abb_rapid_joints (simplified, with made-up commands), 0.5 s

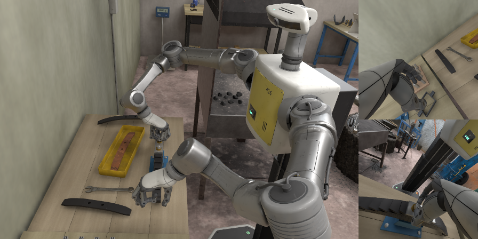R joints 65 63 -87 92 -62 81 57, 461 -254 148, 0 -1 -100, -91 40 0, 3, tips 17 37 122, 19 65 123, 7 48 68, -11 47 60. L joints 73 72 -95 139 30 -63 92, 542 194 234, 0 0 -100, -98 18 0, 50, tips 13 -17 134, 26 -84 135, 7 -84 135, -11 -44 72. Torso joints 814. Base. Camera 624 850 939, -19 -83 -52, -98 19 5
T_ROB_R: MoveAbsJ [64.8,62.8,-86.7,92.0,-61.8,81.5,57.0], v10, fine, tool0;
T_ROB_R: g_MoveTo 3.2;
T_ROB_R: Set_thumb [17.5,37.1,121.8];
T_ROB_R: Set_index [19.1,64.6,123.1];
T_ROB_R: Set_middle [6.8,48.3,68.0];
T_ROB_R: Set_ring [-10.7,47.1,60.2];
T_ROB_L: MoveAbsJ [73.3,72.3,-95.2,138.8,30.2,-63.1,91.9], v10, fine, tool0;
T_ROB_L: g_MoveTo 50.5;
T_ROB_L: Set_thumb [13.1,-17.3,133.7];
T_ROB_L: Set_index [26.0,-83.8,135.4];
T_ROB_L: Set_middle [7.4,-84.1,135.4];
T_ROB_L: Set_ring [-10.8,-43.8,71.6];
Set_torso [813.7];
Set_base [0.0,0.0,0.0];

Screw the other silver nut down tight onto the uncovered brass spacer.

T_ROB_R: MoveAbsJ [54.3,78.8,-83.5,106.4,-58.0,40.2,104.1], v150, fine, tool0;
T_ROB_R: g_MoveTo 0.0;
T_ROB_R: Set_thumb [18.5,47.3,118.8];
T_ROB_R: Set_index [20.5,54.9,118.9];
T_ROB_R: Set_middle [6.8,48.3,67.9];
T_ROB_R: Set_ring [-10.7,47.2,60.2];
T_ROB_L: MoveAbsJ [73.3,72.3,-95.2,138.6,30.3,-63.0,91.8], v10, fine, tool0;
T_ROB_L: Set_thumb [12.5,-16.6,133.8];
T_ROB_L: Set_index [26.2,-84.4,135.4];
T_ROB_L: Set_middle [7.2,-84.8,135.4];
T_ROB_L: Set_ring [-10.8,-43.8,71.5];
